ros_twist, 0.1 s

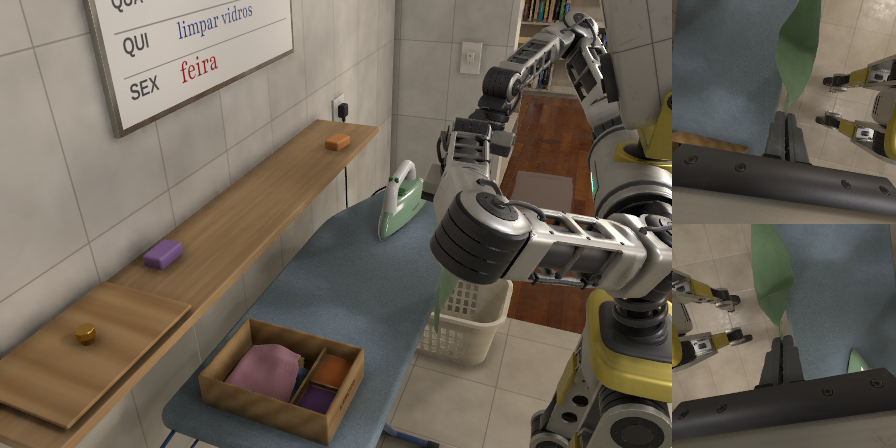R 325 -138 1141, 16 30 -94, 99 -6 14, 2. L 337 52 1141, 11 -32 -94, -99 6 -14, 2. Base. Camera 236 941 1653, 30 -81 -50, -94 -33 -2

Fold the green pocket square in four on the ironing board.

right_twist: {linear: {x: 0.000, y: 0.000, z: 0.000}, angular: {x: 0.00, y: 0.00, z: 0.00}}
right_gripper: {position: 0.003}
left_twist: {linear: {x: 0.000, y: 0.000, z: 0.000}, angular: {x: 0.00, y: 0.00, z: 0.00}}
left_gripper: {position: 0.003}
cmd_vel: {linear: {x: 0.000, y: 0.000}, angular: {z: 0.00}}
